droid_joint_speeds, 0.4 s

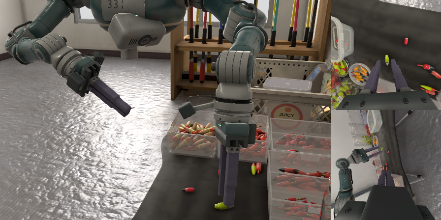R joints 46 25 -60 98 -104 46 -106, 367 87 405, 18 84 -52, -30 -46 -84, 2. L joints 67 37 -71 45 -108 68 -63, 477 325 302, 21 0 -98, -92 -34 -19, 30. Torso joints 24. Camera 1011 359 665, -90 -25 -35, -26 96 -1

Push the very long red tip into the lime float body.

[0.00, 0.00, 0.00, 0.00, 0.00, 0.00, 0.00, 1.00, -0.06, -0.08, 0.00, -0.16, 0.01, -0.10, -0.08, 0.65, 0.000]
